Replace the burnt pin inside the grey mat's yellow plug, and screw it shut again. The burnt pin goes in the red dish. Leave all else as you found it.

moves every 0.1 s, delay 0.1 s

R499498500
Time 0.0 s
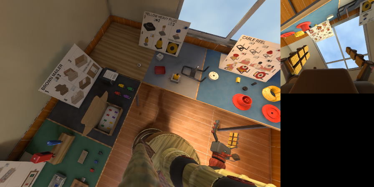C568 R629679266551507586420466550132e606571204

B503501500
R498499500 B511503500
B521505500
B530507500
B537509500
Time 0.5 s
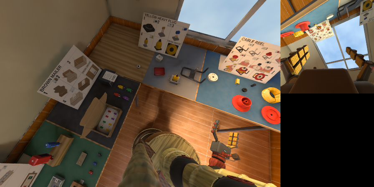C568 R629679266551507586420466550132e607571205

B542511500
B542511500
B538510500
B532508500
B523505500
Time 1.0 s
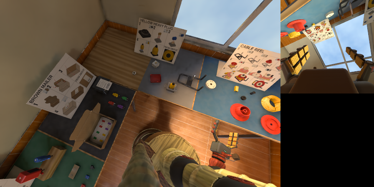C569 R628680265551507586421466551132e605571202

B513503500
hold
hold
hold
R500499501
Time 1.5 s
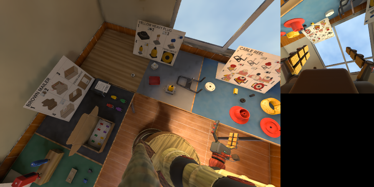C568 R629679265551507586421466550132e606571204

hold
hold
hold
hold
R494499505500498501460
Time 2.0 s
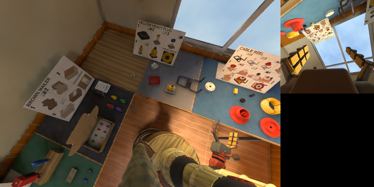C568 R629679266551507586421466550132e606571204

R490500511498496502460
R485501518495494505460
R482502522490492508500
R479502524485491510500
R478503523481490510460
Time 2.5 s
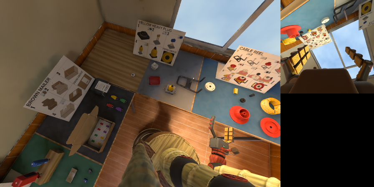C568 R622681275540523589419463546122e600561213

R479503521479490510460
R481503519477491510460
R483502518476491510460
R483502518476491509464e447463520
R483502517475490508500
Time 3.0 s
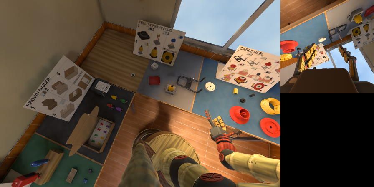C569 R613683285519562576418467547077e578539226

R482502517475490507500e464478515
R483502517475489507500
R483502519476489506500
R484503519479489504500
R483503520482488503500
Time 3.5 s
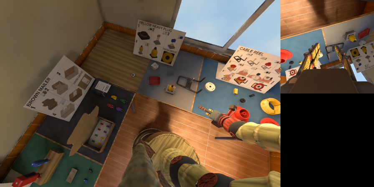C569 R604685295500589545413477544060e568529237

R481503519485488503500
R475504528490484501500e499505529
R466506540495479499500
R459507548498476498500
R458507551500476498500
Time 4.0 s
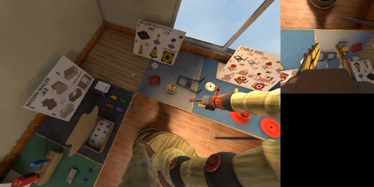C569 R590687313490596527403484518060e567530252

R459507550497476496500
R460508548493477494500
R461509547489479492500
R464510544487482491500
R469510539489486491500
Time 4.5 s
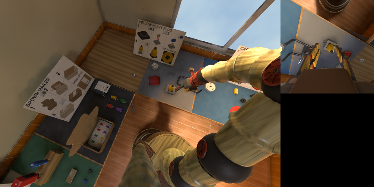C569 R570693338494599508402495481060e558538273

R474511532493489494500
R481513521496492497500
R489514513499495499500
R495514505
R499511501
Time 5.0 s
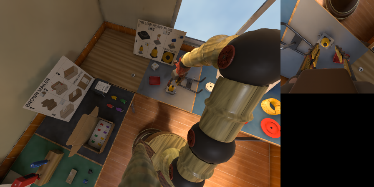C569 R562700349500600499405500469060e552547286

R500506499
hold
hold
hold
hold
hold
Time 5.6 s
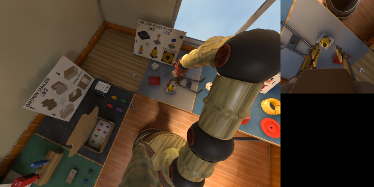C569 R562702349500600500405500469060e553548287

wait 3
R500497498
hold
R500497498
hold
hold
R504503498500500500493
R507509497500501500500
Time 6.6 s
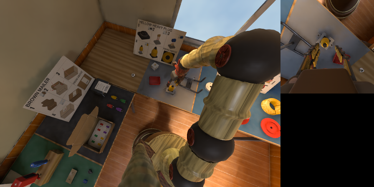C569 R562702349500600500405500469060e553548287

R508516496
R506520497500502499500
R503519498
R500516498
R499514498
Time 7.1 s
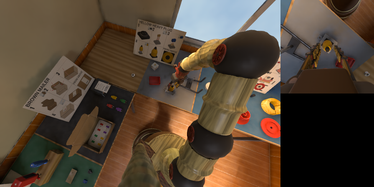C569 R564711348500600500404500471053e555553293

R500513498
R500511499
R500509499
R500504499
hold
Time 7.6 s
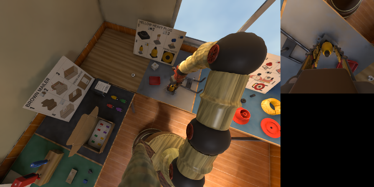C569 R564718348500600500404500471053e555557296

hold
R500498498500500500460
R500499499500500500460
R500499499500500500460
hold
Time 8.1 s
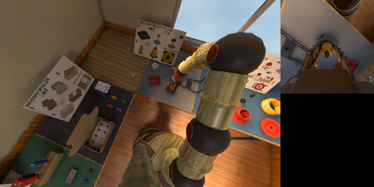C569 R564718348500600500404500471053e555557297

hold
hold
hold
hold
hold
R500498499500500500460
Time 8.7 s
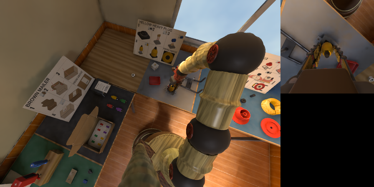C569 R564718348500600500404500471043e555557296

R500498499500500500490
R500498499500500500490
R500498499500500500490
hold
hold
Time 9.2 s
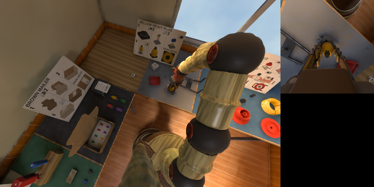C569 R564718348500600499404500471042e555557296

hold
R500498498501489500500
R500498498501477500500
R500498499500462501500
R500498499500451500500
R500498499500446500500
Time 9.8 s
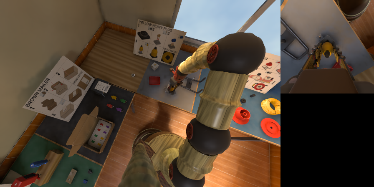C569 R564718348500600500422500438042e555557296

R500498499500445500500
R500498499500445501500
R500498499500445501500
R500498499500446501500
R499498499500446500500
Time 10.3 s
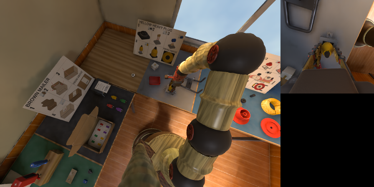C569 R564718348500600500507500400042e555557296

R499498499500445500500
R500498499500445500500
R500498499500445501500
R500498499500446501500
R500498499500446500500
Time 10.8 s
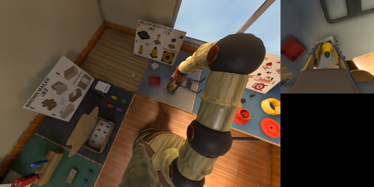C569 R564718348500600500586500450042e555557296

R500498498500445500500
R500498498500445500500
R500498498500446500500
R500498498500446500500
R500498498500445500500
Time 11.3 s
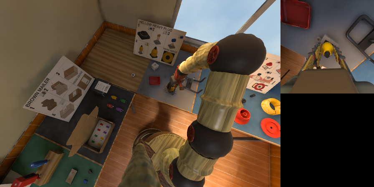C569 R564718348500600500591500542042e555557295

R500498498500445500500
R500498499500445500500
R500498499500446500500
R500498499500446500500
R500498499500445500500
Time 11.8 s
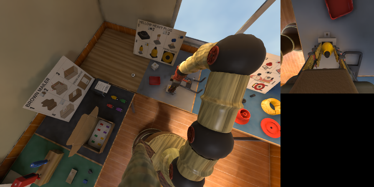C569 R564718348500600500517500599042e555557295

R500498499500445500500
R500498498500445500500
R500498498500447500500
R500498498500456500500
R500498499500468500510
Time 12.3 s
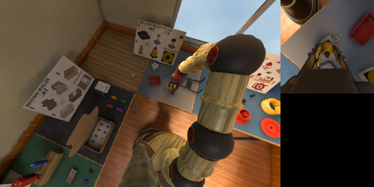C569 R564717348500600500429500571042e555557295

R500498499500483500500
R500498499500494500500
hold
hold
hold
